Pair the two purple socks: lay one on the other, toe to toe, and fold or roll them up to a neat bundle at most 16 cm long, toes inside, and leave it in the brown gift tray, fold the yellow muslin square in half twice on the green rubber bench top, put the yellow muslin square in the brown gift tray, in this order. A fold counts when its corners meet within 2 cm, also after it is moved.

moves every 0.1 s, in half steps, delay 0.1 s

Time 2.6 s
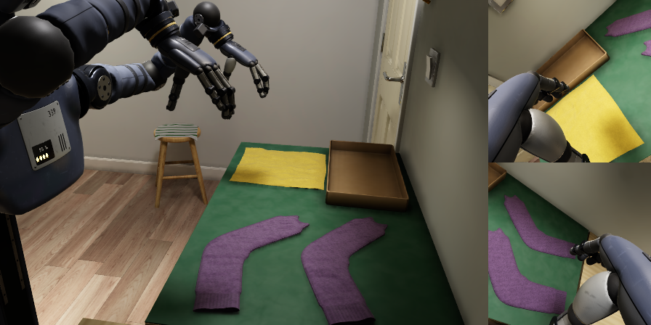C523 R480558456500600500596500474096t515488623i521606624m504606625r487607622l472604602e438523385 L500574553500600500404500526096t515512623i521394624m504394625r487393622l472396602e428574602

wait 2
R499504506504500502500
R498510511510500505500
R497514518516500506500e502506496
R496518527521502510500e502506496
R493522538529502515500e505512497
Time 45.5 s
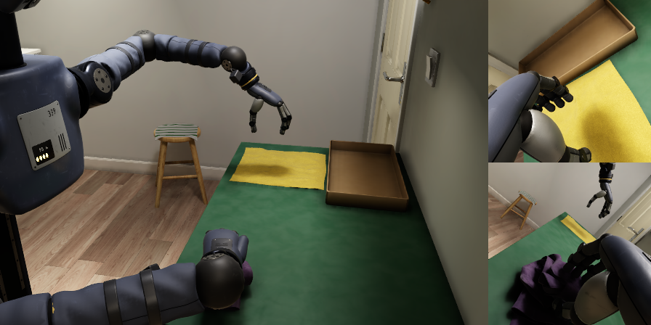C523 R489625422501587550500450587039t515520624i521574625m504574625r487574622l472576610e418599355 L519603560500600500401500510067t515494624i521413625m504413625r487412621l472410609e425551603

R500446474t500491500i500508500m500508500r500509500l501508499
R498454478t500497500i500503500m500503500r500503500l501502499
R499468484t500489500i500511500m500511500r500511500l501506499
R500484493500502500500t500483500i500517500m500517500r500517500l500510497
R501492497498506501500t500480499i500520499m500520500r500520499l500512495
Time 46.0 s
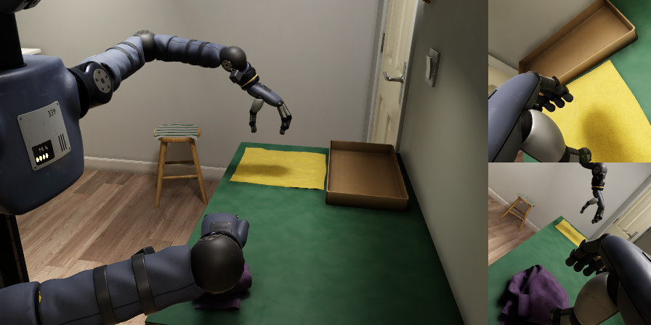C523 R489613417501587550500450587063t515508624i521586625m504586625r488587622l473588609e417594352 L519603560500600500401500510067t515494624i521413625m504413625r487412621l472410609e425551603

R500496500498510504500l500510495
R498498501494518506500l499507496
R498498504493524507500r500502500l499506497
R498498504493530507500l499506497
R498498504492536510500
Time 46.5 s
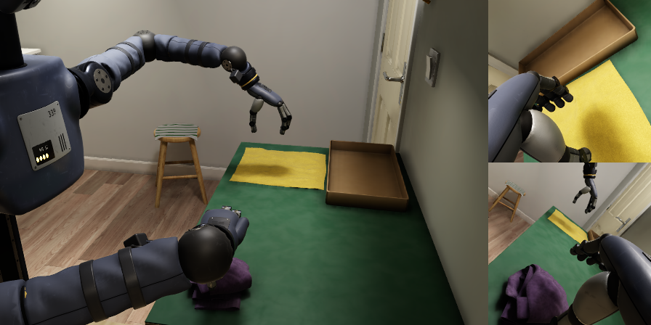C523 R489612417504589546513454588096t515488623i521606624m504606625r488607621l473600605e414592349 L519603560500600500401500510067t515494624i521413625m504413625r487412621l472410609e425551603

R499498506489544512500e466472472
R498498508487548513500
R498498511487552513500
R499498513485554514500
R499498513486556516500
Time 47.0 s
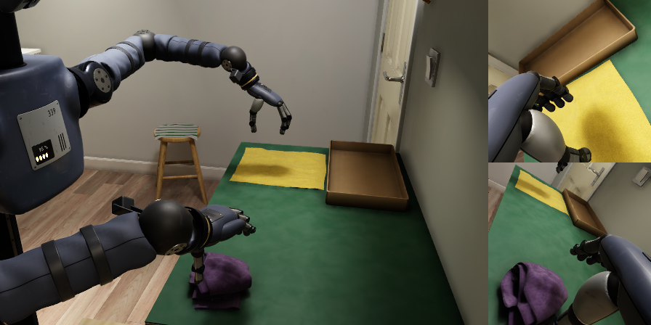C523 R489612418510594533553467578096t515488623i521606624m504606625r488607621l472604602e406585343 L519603560500600500401500510067t515494624i521413625m504413625r487412621l472410609e425551603

R500498514486556516500
R501498516485556514500
R502498515485558514500
R504498517486558516500
R504498517486558516500
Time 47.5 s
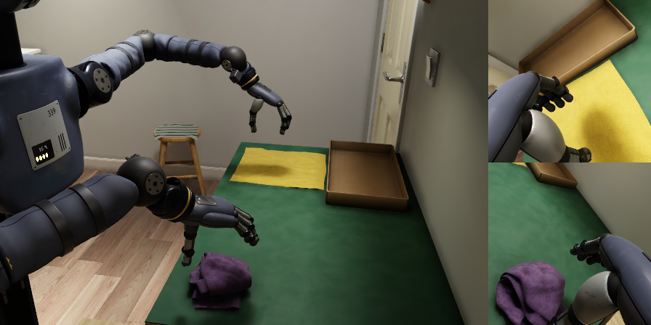C523 R489612421509599514589486544096t515488623i521606624m504606625r487607621l472604602e411577343 L519603560500600500401500510067t515494624i521413625m504413625r487412621l472410609e425551603

R503498519485558514500
R502498518485554514500e572478549
R502498511489534509500e548482534
hold
hold
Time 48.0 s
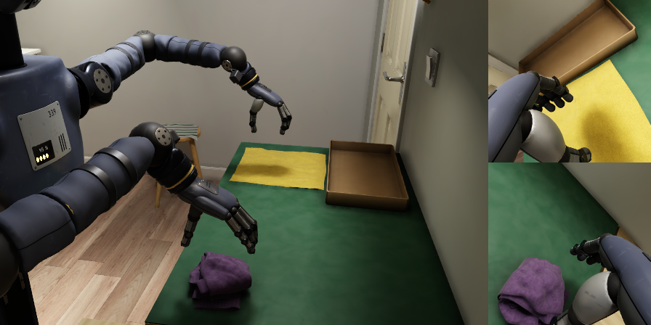C523 R490612425500600500600500500096t515488623i521606624m504606625r488607621l472604602e427574353 L519603560500600500401500510067t515494624i521413625m504413625r487412621l472410609e425552603

R499500498
R501504502
R505524508
R508546512
R505554508
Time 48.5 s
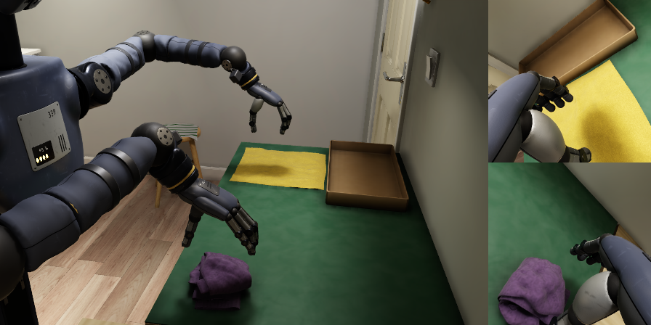C523 R490614425500600499600500500096t515488623i521606624m504606625r488607621l472604602e428575354 L519603560500600500401500510067t515494624i521413625m504413625r487412621l472410609e425552603

R500550504
R497548502
R496544500
R496538500
R494536499
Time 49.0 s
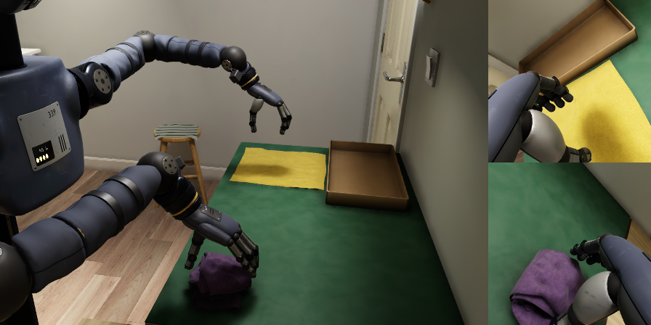C523 R490627427500600500600500500096t515488623i521606624m504606625r488607621l472604602e427582355 L519603560500600500401500510067t515494624i521413625m504413625r487412621l472410609e425552603

R494534499
R493530500e493508497
R494518499
hold
hold
